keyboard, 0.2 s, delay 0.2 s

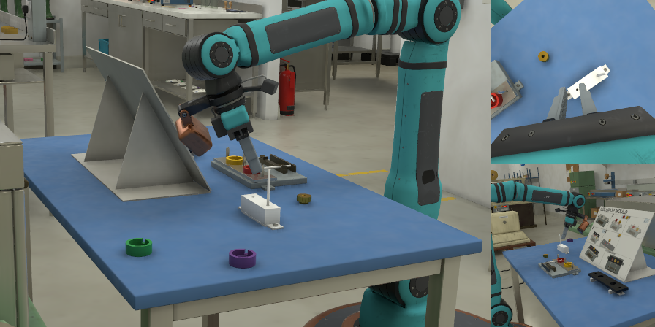R 29 379 1517, 40 92 3, 6 0 -100, 24. Camera 476, 1 24 97, 100 -3 0

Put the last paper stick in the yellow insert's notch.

> d5 f9 s11 e1 l3
